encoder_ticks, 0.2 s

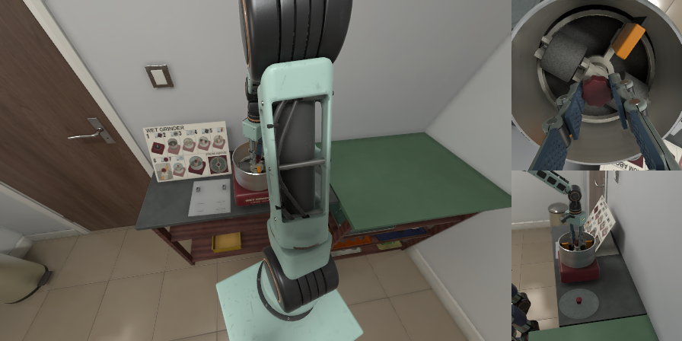R joints 4 20 -13 108 6 53 129, 464 -115 216, 0 0 -100, -51 86 0, 33. Torso joints 378. Base. Camera -9 103 712, 61 -28 -75, -41 -91 0
2091,2270,1894,3281,2117,2646,3515,33,378,0,0,2048

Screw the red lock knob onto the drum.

2090,2271,1888,3277,2131,2649,3542,0,378,0,0,2048
